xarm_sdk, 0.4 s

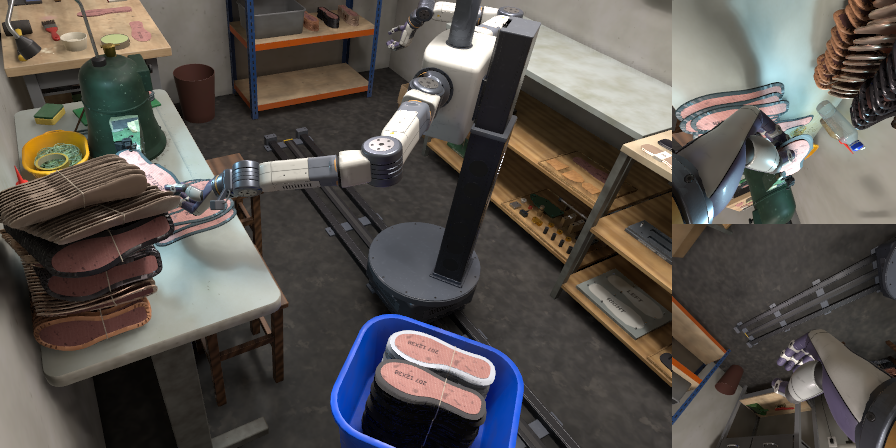R 460 -566 885, 92 -23 -31, -30 7 -95, 21, tips 15 29 124, 21 64 125, 3 65 125, -12 65 122, -28 67 109. L 521 784 904, 98 17 11, -10 -6 99, 0, tips 16 -36 125, 22 -50 126, 4 -51 123, -13 -51 121, -28 -49 109. Base. Camera -266 1539 1706, 30 -70 -65, -89 -45 6
right.set_servo_cartesian([459.7, -566.4, 884.6, -108.2, -0.2, -103.8])
right.set_gripper_position(185)
right.move_thumb(14.9, 28.8, 123.9)
right.move_index(21.1, 64.5, 125.4)
right.move_middle(3.5, 64.9, 125.5)
right.move_ring(-12.4, 65.3, 121.6)
right.move_little(-28.0, 67.0, 109.2)
left.set_servo_cartesian([521.4, 783.7, 904.1, 83.6, -2.2, 100.0])
left.set_gripper_position(0)
left.move_thumb(15.7, -36.1, 124.5)
left.move_index(22.2, -50.5, 125.8)
left.move_middle(4.4, -51.4, 123.4)
left.move_ring(-12.5, -51.1, 120.7)
left.move_little(-27.9, -48.7, 109.5)
base.move(0.0, 0.0, 0.0)

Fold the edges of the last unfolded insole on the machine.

right.set_servo_cartesian([459.7, -566.3, 884.6, -108.2, -0.2, -103.8])
right.set_gripper_position(188)
right.move_thumb(14.9, 29.0, 123.9)
right.move_index(21.0, 64.9, 125.5)
right.move_middle(3.5, 64.2, 125.0)
right.move_ring(-12.5, 64.9, 122.0)
left.set_servo_cartesian([522.3, 787.0, 904.4, 83.3, -2.6, 99.1])
left.set_gripper_position(5)
left.move_thumb(16.9, -49.4, 120.3)
left.move_index(20.6, -41.5, 122.6)
left.move_middle(4.4, -50.9, 123.5)
left.move_ring(-12.4, -50.6, 120.5)
left.move_little(-27.6, -49.4, 109.4)
base.move(0.1, -0.1, 0.0)
